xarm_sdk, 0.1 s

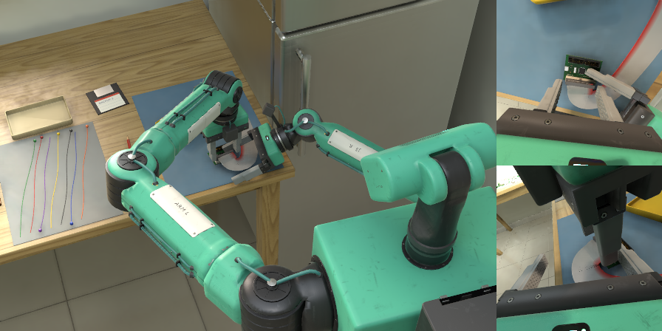R 669 173 23, 0 92 -38, 99 -4 -11, 108. L 701 185 38, 0 1 -100, 22 -98 -1, 54. Camera -576 450 1463, 64 -16 -75, -26 -97 -1
right.set_servo_cartesian([668.9, 173.5, 23.3, -164.2, -66.7, 72.8])
right.set_gripper_position(835)
left.set_servo_cartesian([700.8, 184.8, 37.8, -179.3, -0.1, 12.5])
left.set_gripper_position(420)

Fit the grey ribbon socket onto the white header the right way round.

right.set_servo_cartesian([668.7, 172.9, 3.4, -157.1, -63.4, 66.3])
right.set_gripper_position(850)
left.set_servo_cartesian([702.5, 184.2, 35.8, -179.3, 0.1, 12.5])
left.set_gripper_position(232)
